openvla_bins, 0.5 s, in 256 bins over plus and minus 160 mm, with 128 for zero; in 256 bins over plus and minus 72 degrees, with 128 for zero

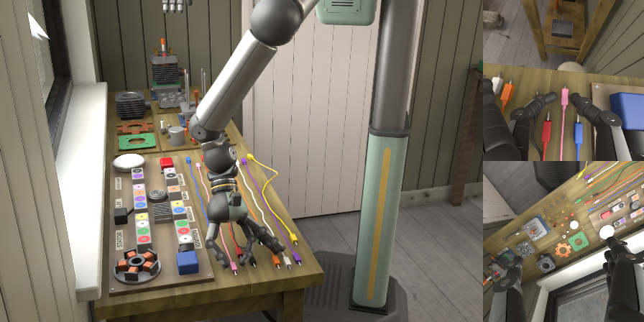R -186 -488 1584, 1 90 43, -24 42 -88, 126, tips 0 -75 145, 23 74 147, 0 74 147, -23 74 147. L -16 214 1106, 14 96 -26, -97 8 -22, 19, tips 0 19 145, 23 -103 129, 0 -18 146, -23 -103 129. Base. Camera 686, -1 -90 -43

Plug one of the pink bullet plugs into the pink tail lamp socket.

128 128 128 128 128 128 255 128 128 128 128 128 128 128 128 128 128 128 128 129 132 130 128 128 128 40 128 128 128 128 128 128 128 128 128 128 128 128 128 128 128
